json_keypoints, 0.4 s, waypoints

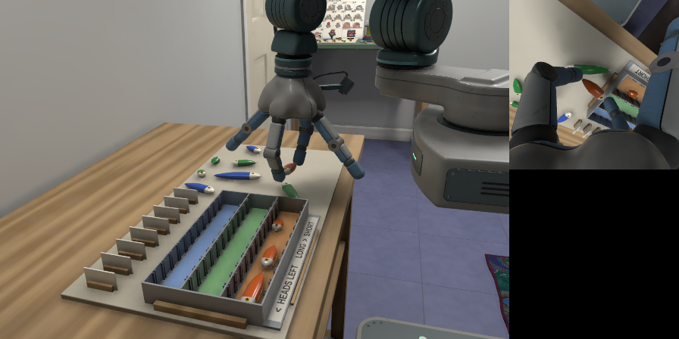R 383 120 82, 4 -2 -100, 24 97 -1, 56, tips 0 -37 157, 122 0 140, 0 37 157, -121 0 141. Base. Camera 235 796 370, 28 -88 -39, -96 -29 -4
{"arm": {"points": [378.3, 122.0, 201.5, 374.2, 83.3, 81.8, 392.4, 156.8, 81.4], "thumb": [0.0, -37.4, 157.3], "index": [122.1, 0.0, 139.9], "middle": [0.0, 37.4, 157.2], "ring": [-121.1, 0.0, 140.8]}, "base": [0.0, 0.0, 0.000]}

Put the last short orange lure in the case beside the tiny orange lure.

{"arm": {"points": [356.3, 220.6, 190.5, 359.1, 183.6, 70.7, 364.0, 256.5, 70.5], "thumb": [0.0, -36.6, 156.6], "index": [122.1, 0.0, 140.0], "middle": [0.0, 35.6, 156.8], "ring": [-121.4, 0.0, 140.7]}}
